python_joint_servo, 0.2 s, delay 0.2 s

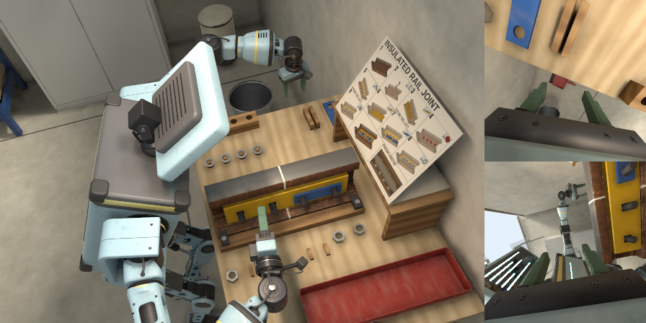R joints 107 82 -83 126 -2 47 -1, 377 -178 320, -2 100 -1, 0 -1 -100, 63. L joints 117 60 -99 67 -86 82 -64, 559 521 92, 0 -1 -100, -94 -34 0, 68. Torso joints 409. Base. Camera 398 -742 1316, -5 61 -79, 99 -7 -12
right.servo_j([1.866, 1.433, -1.456, 2.197, -0.037, 0.822, -0.024])
right.gripper.move(0.063)
left.servo_j([2.045, 1.052, -1.731, 1.169, -1.498, 1.437, -1.115])
left.gripper.move(0.068)
torso.move(0.409)
base.move(0.000, 0.000, 0.000)

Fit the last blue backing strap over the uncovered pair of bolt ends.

right.servo_j([1.866, 1.441, -1.455, 2.202, -0.034, 0.827, -0.028])
left.servo_j([2.050, 1.061, -1.731, 1.188, -1.502, 1.439, -1.104])
base.move(0.056, 0.037, -0.166)
